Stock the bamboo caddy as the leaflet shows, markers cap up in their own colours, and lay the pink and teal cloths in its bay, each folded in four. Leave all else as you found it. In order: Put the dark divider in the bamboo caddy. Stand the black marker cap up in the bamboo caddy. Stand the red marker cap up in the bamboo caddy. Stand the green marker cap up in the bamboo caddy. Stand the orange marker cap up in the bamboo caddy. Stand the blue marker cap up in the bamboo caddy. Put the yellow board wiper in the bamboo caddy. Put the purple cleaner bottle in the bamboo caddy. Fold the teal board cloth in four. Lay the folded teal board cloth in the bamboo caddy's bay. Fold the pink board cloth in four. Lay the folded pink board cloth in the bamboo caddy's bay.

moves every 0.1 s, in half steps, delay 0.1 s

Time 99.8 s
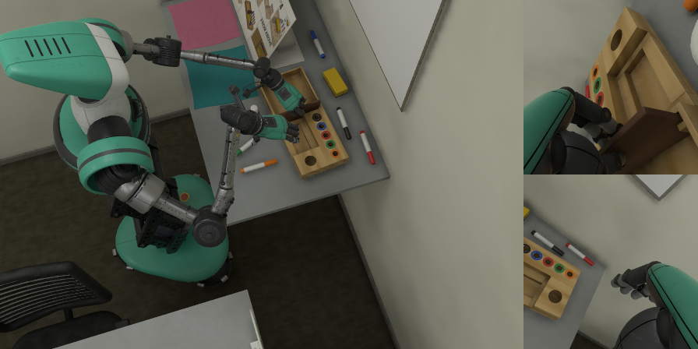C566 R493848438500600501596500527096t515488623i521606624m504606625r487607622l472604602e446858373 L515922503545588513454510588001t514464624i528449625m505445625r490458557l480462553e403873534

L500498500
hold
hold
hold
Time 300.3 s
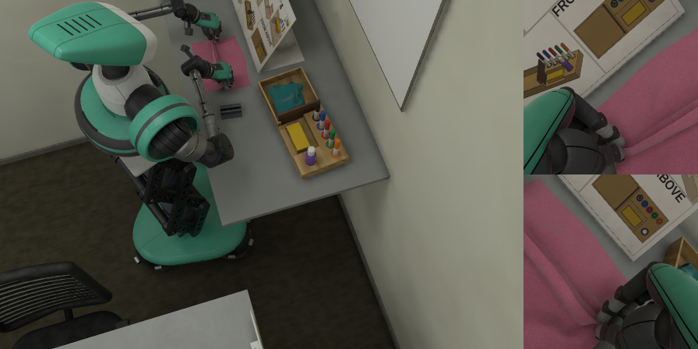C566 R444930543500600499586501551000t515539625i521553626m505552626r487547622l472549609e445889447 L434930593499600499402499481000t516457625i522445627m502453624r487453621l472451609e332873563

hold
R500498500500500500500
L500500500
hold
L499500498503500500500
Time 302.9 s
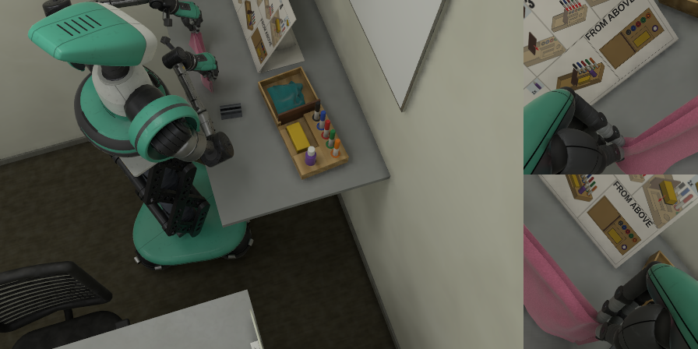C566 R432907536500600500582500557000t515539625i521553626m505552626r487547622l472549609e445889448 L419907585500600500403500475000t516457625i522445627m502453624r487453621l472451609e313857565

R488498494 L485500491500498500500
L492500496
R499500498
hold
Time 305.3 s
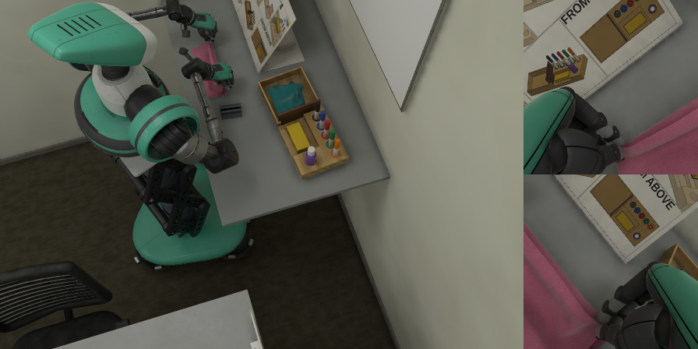C566 R446926539500600500582500558000t515539625i521553626m505552626r487547622l472549609e449889442 L432926588499600500404499473000t516457625i522445627m502453624r487453621l472451609e326871562

R539528510 L536528510
R536526510 L537524511
R536524510 L536524510
R532518508 L533518509502500499500
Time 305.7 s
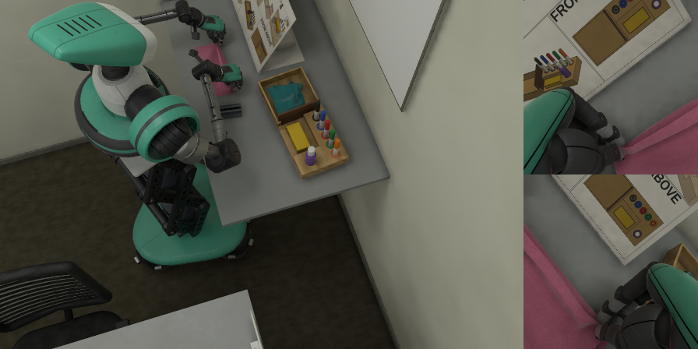C566 R453932541500600500582500558000t515539625i521553626m505552626r487547622l472549609e451888442 L440932591499600500404499473000t516457625i522445627m502453624r487453621l472451609e335876561

R528514506 L526514507
R519508505 L519508505
R514506504 L512506503
L507502502
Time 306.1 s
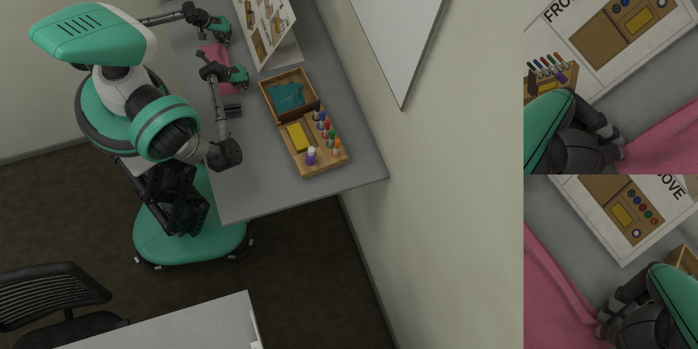C566 R459935542500600500582500558000t515539625i521553626m505552626r487547622l472549609e452887442 L445935592499600500404500473000t516457625i522445627m502453624r487453621l472451609e341878561

hold
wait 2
Rt505541477i498478489m500488493r500502500l500502500 Lt505461478i497526488m502506496r500498501l500498500
Rt502520490i499493496m499500497r500508500l498509501 Lt502483491i499510495m502496499r500491501l499491501
Rt500494498i500512500m500513499r499518500l499520501 Lt500510499i499490499m501485501r500479502l499481501
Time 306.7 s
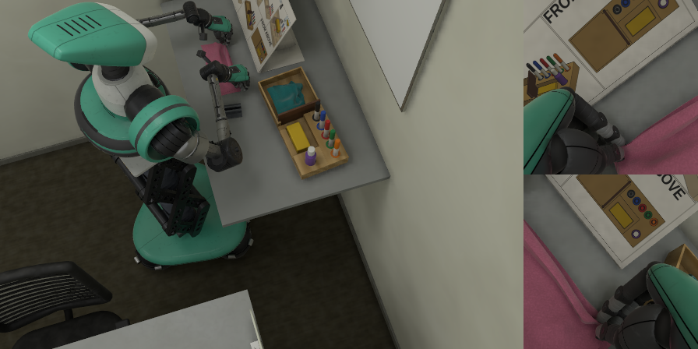C566 R459935543500600500582500558000t515539625i521553626m504552626r487547622l472549609e452887442 L445935592500600500404500473000t516457625i522445627m502453624r487453621l472451609e342878561

Rt500483500i500514499m500517500r500520500l500521500 Lt499520499i499486499m500480501r500479500l500478500
Rt500480500i500517499m501516499r501514500 Lt499524500i499484499m501479502l501486499
Rt500486501i500510500m500508500r501508500 Lt499516500i499490499m501487501l502494499
Rt500496500i500504500l501502499 Lt500505500i500497499m501496500l501498499
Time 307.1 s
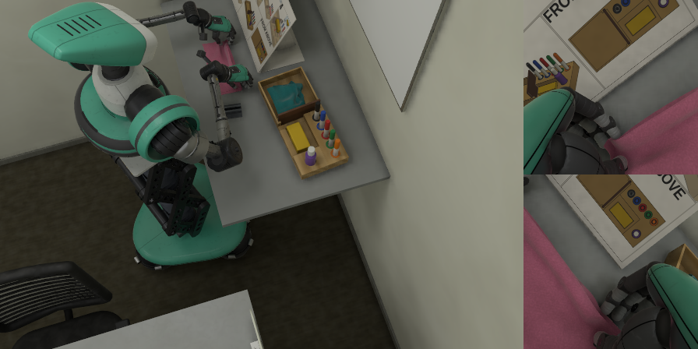C566 R459935543500600500582500558026t515527624i521567625m504568626r487567622l472571610e452887442 L445935592500600500404500473025t515472624i521432626m503433625r487431622l472429610e342878561

Ri500499500 Li500501500m500501500
R502500499t500501500m500499500
R503500500t500501500i500499500 L503500500t500495500m500499500r500503500l500503500
R506500501 L506498501t501489498i500503499m500501499
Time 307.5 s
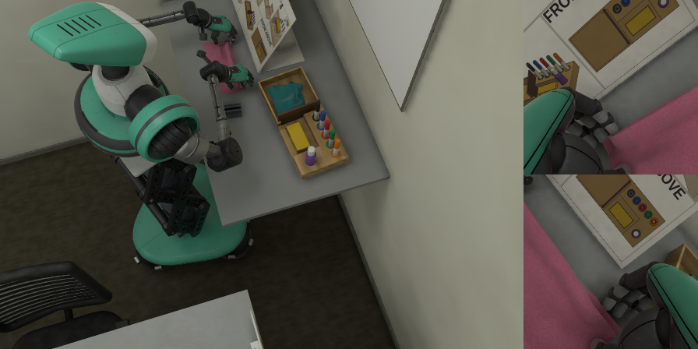C566 R459935542500600500582500558033t515523624i521570625m504571625r488571622l473572609e452887442 L445935592500600500404500473033t515478624i521429625m504430625r487429622l473427609e342878561

R508498504 L510498503t501484497i500506498m500503499r500503500l500503500
R512498503 L511498504t501490498i500505499m500503500r500502500l500502500
R514496504 L512498503t500497500i500502500r500502500l500502500
R514498504e511492504 L515496503t499503501r500503500l500503500
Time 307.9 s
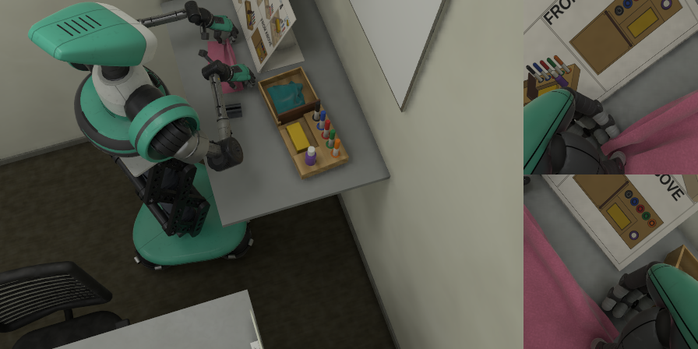C566 R461935543500600500582500558032t515523624i521570625m504570625r488571622l473572609e453887443 L447935593500600500404500473016t516464622i521434624m504432624r487433622l472431609e344878561

R514496504 L515496503t499504501m500501500r500503500l500503500
R512490503 L512490503t499504501i500499500
R512480503 L511480504t499510502i500496501m500498501r500494500l500494500
R510466503 L510466503m500497501
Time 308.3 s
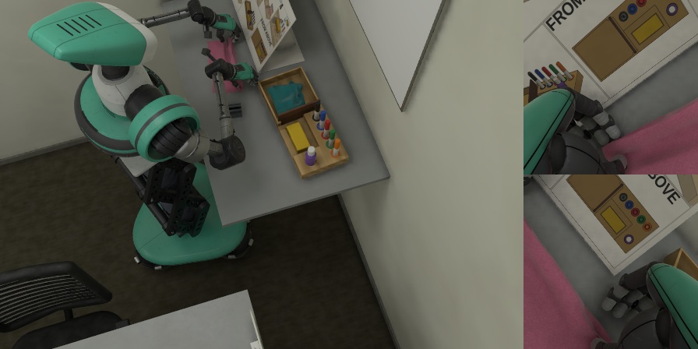C566 R464933544500600500582500558032t515523624i521570625m504570625r488571622l473573609e455886443 L450933593500600500404500473020t515468623i521434624m504433625r487436622l472434609e346879561

R508452501 L507452502t500507501
R506450501 L507448502
R504458502 L504458502
R504474502 L503476500
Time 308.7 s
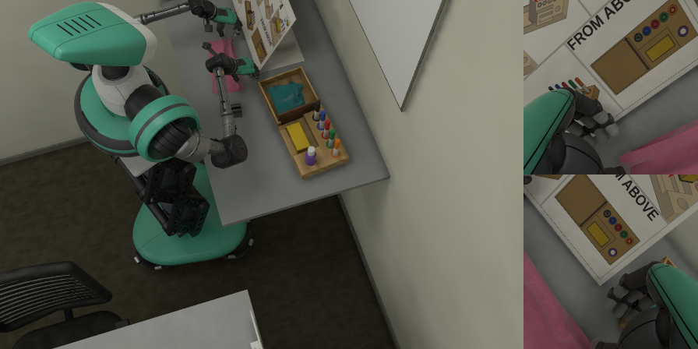C566 R465925544500600500582500558032t515523624i521570625m504570625r488571622l473573609e456885444 L451924594500600500404500473031t515476624i521430625m504430626r487429622l472427609e347877563

L500490500
R500498500 L500496500
hold
hold
hold
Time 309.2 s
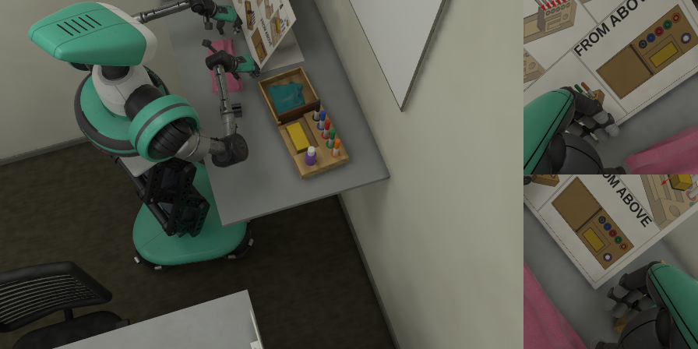C566 R465922544500600500582500558032t515523624i521570625m504570625r488571622l473573609e457884444 L451922594500600500404500473031t515476624i521430625m504430626r487429622l472427609e347876564

R498500504500494500500t500498500i500502500m500502500r500502500l500502500 L498498497500506500500t500502500i500498500m500498500r500498500l500498500
R497498510500486500500 L493498495502514499500
R497498518500476500500 L484496492502528499500i500498500
R493498526500466500500 L477496490502538499500
R491498533500456500500 L472494487502550499500
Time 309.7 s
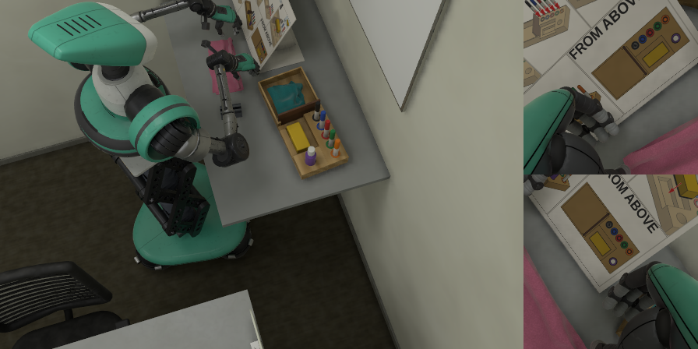C566 R465922546500600500576500565035t515522624i521572625m504572625r488573622l472574609e458883445 L450922593500600501402500483035t515478624i521428625m504428626r487428622l472426609e346875565

R487498538500450500500 L469494484503556498500
R488498540501446502500e528476516 L466494483503560498500
R487498541501446502500 L465494482503562498500
R490496542501446502500 L465492482502562499500
